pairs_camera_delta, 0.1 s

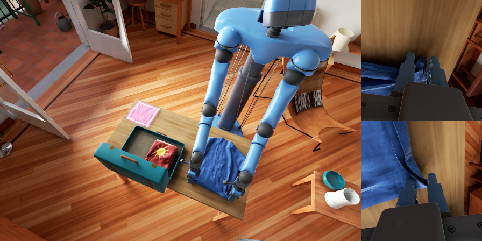R 65 402 1265, -15 79 60, -34 53 -78, 20. L 324 500 1216, -22 76 61, -35 52 -78, 22. Base. Camera 1310, 4 -53 -85

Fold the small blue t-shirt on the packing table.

R: position x=-4 y=+8 z=-4 rotation rx=-1.7 ry=-0.5 rz=+0.2 | L: position x=+1 y=+8 z=-6 rotation rx=-1.7 ry=-0.5 rz=+0.2 grip=-3 | base forward=+0 left=+0 turn_left=+0.0
